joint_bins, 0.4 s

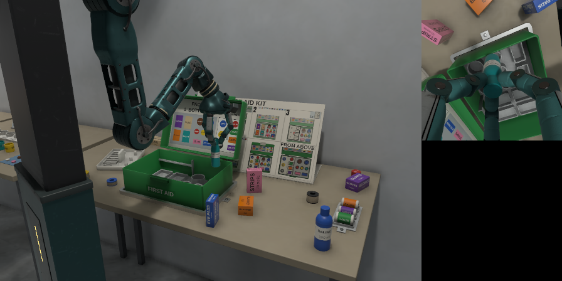R joints -9 -2 131 -25 -96 -151, 386 1 1012, -1 -2 -100, -86 51 0, 17, tips 0 -15 152, 15 9 151, -16 9 152. Torso joints 811. Base. Camera -314 -838 1391, 59 73 -33, 77 -64 -3

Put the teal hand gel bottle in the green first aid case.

114 120 129 133 137 126 4 128 126 129 130 129 130 126 130 129 128 128 128 128
